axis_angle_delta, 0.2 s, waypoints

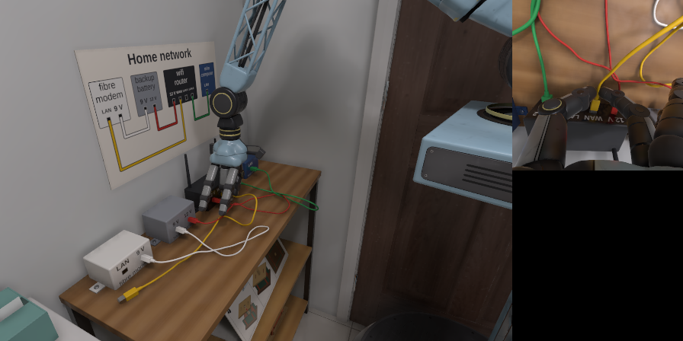R 655 225 40, -2 5 -100, -39 92 6, 1, tips 0 -14 176, 30 121 160, 0 11 177, -30 121 160. Camera 54 731 483, 63 -65 -43, -72 -69 -2

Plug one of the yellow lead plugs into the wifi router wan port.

position: 0.6 0.3 0.2; rotation: -0.75 -0.66 0.09 0.4; gripper: 0.0; thumb: 0.0 1.2 -0.5; index: 0.0 -1.2 0.9; middle: 0.0 -1.9 -0.8; ring: 0.0 -1.2 0.9
